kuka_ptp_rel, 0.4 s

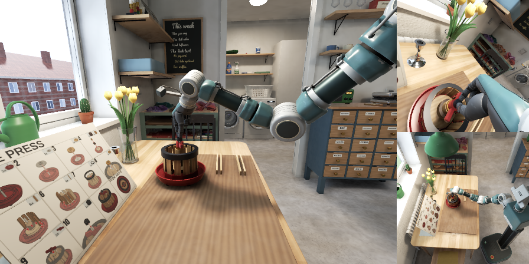R joints 21 36 25 81 -7 -90 49, 460 -623 947, 2 0 -100, 11 -99 1, 0, tips 15 36 124, 16 55 125, 6 44 74, -10 40 65, -21 39 59. Torso joints 769. Base. Camera 595 98 1136, -28 -93 -24, -96 29 -1

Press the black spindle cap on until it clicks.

PTP_REL {A1 1.15, A2 0.76, A3 -0.08, A4 1.90, A5 0.11, A6 -2.89, A7 -0.98}
SET_thumb({thumb_x -0.8, thumb_y -3.7, thumb_z 0.1})
SET_index({index_x -0.9, index_y 5.0, index_z 1.4})
SET_middle({middle_x 0.0, middle_y 0.1, middle_z -0.2})
SET_ring({ring_x 0.0, ring_y -0.1, ring_z -0.3})
SET_little({little_x 0.0, little_y 0.0, little_z -1.3})
